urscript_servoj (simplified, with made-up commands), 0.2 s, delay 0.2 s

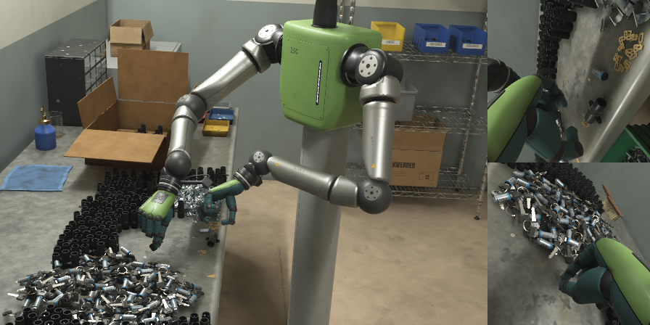R joints 54 13 -77 68 27 -40 40, 650 42 43, 16 7 -98, 86 48 18, 0, tips 15 41 125, 16 53 126, 7 44 67, -10 41 59, -22 41 54. L joints 23 27 -63 112 -12 -70 9, 480 65 57, 48 41 -77, -66 76 0, 19, tips 17 -23 106, 17 -71 108, 6 -44 74, -10 -40 66, -21 -39 60. Camera 1420 1349 865, -59 -73 -36, -79 61 4
right: servoj([0.9446, 0.2332, -1.3444, 1.1944, 0.4686, -0.7033, 0.7006])
right: rq_move(255)
right: set_thumb([0.015, 0.041, 0.125])
right: set_index([0.016, 0.053, 0.126])
right: set_middle([0.007, 0.044, 0.067])
right: set_ring([-0.010, 0.041, 0.059])
right: set_little([-0.022, 0.041, 0.054])
left: servoj([0.4092, 0.4758, -1.1068, 1.9623, -0.2050, -1.2216, 0.1618])
left: rq_move(204)
left: set_thumb([0.017, -0.023, 0.106])
left: set_index([0.017, -0.071, 0.108])
left: set_middle([0.006, -0.044, 0.074])
left: set_ring([-0.010, -0.040, 0.066])
left: set_little([-0.021, -0.039, 0.060])

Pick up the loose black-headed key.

right: servoj([0.9123, 0.2594, -1.2701, 1.2215, 0.5598, -0.7521, 0.8380])
right: set_thumb([0.015, 0.047, 0.123])
right: set_index([0.017, 0.047, 0.123])
right: set_middle([0.006, 0.044, 0.067])
right: set_little([-0.021, 0.040, 0.055])
left: rq_move(203)
left: set_thumb([0.017, -0.023, 0.107])
